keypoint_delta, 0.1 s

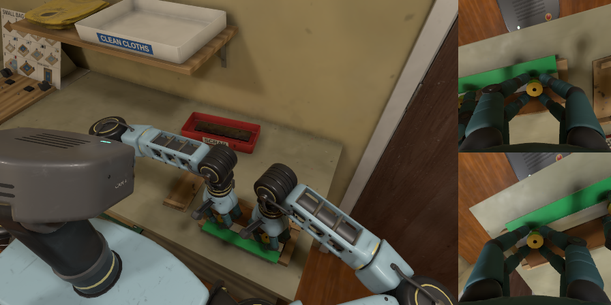R 82 673 341, 0 100 0, -64 0 77, 13, tips 19 -15 132, 19 15 131, -19 15 131, -19 -15 131. L -36 673 400, 0 100 0, -76 0 65, 13, tips 19 14 131, 19 -15 131, -19 -15 131, -19 14 131. Base. Camera 1538, -2 72 69, 100 2 0

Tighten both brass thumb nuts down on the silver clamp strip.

R500500500497500503503500496t500500500i500500500m500500500r500500500 L500500500500500500500500500t500500500i500500500m500500500r500499500 B500500500
